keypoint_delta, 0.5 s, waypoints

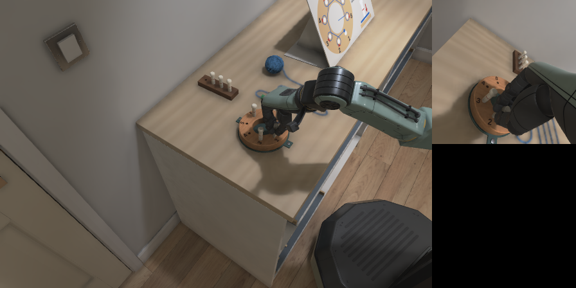R 110 665 566, -1 100 4, -61 -4 79, 0, tips 20 44 148, 31 59 150, 8 65 149, -14 52 67. Base. Camera 1539, -7 79 61, 100 9 0

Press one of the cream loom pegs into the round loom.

R495520505508499493508501493t501517494i497491497m500491496r499500500
